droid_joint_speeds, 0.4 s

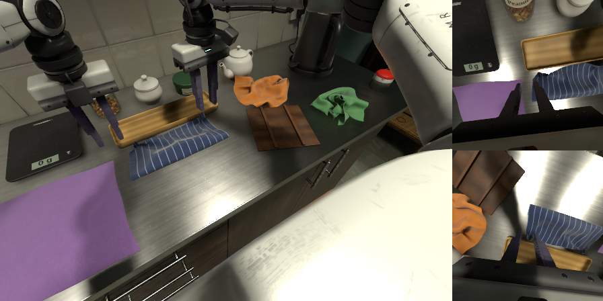R joints 107 33 -112 70 -72 84 25, 568 -247 993, 0 0 -100, -15 99 0, 34. L joints 99 1 -100 50 103 -89 -132, 572 17 993, 1 0 -100, -1 -100 0, 34. Torso joints 382. Base. Head -32 50. Camera 135 -41 1347, 54 -34 -77, -53 -85 0

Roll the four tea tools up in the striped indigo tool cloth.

[0.02, 0.00, 0.00, 0.01, 0.00, 0.02, -0.02, 0.42, 0.01, 0.03, 0.01, 0.05, 0.00, -0.01, 0.02, 0.74, 0.000, 0.000, 0.000, 0.000, 0.00, 0.00]
